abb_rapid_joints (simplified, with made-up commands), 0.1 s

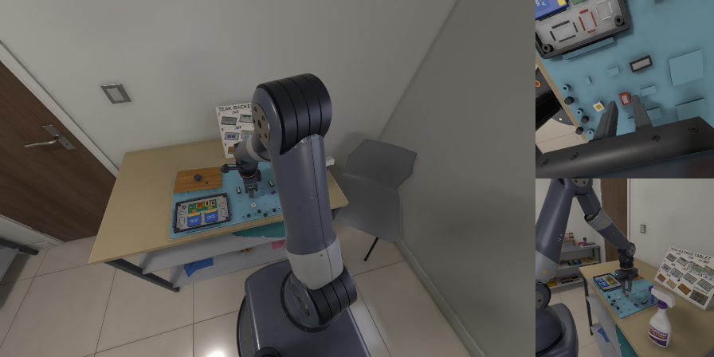R joints -13 36 98 0 46 -76, 462 93 46, 0 0 -100, 100 -2 0, 25. Torso joints 429. Base. Camera 15 135 676, 61 -16 -77, -25 -97 0
MoveAbsJ [-13.0,35.9,97.8,-0.1,46.1,-75.6], v10, fine, tool0;
g_MoveTo 24.7;
Set_torso [429.2];
Set_base [0.0,0.0,0.0];

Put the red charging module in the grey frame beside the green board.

MoveAbsJ [-12.9,37.4,97.8,0.1,44.9,-75.8], v80, fine, tool0;
Set_base [0.0,-0.1,0.0];
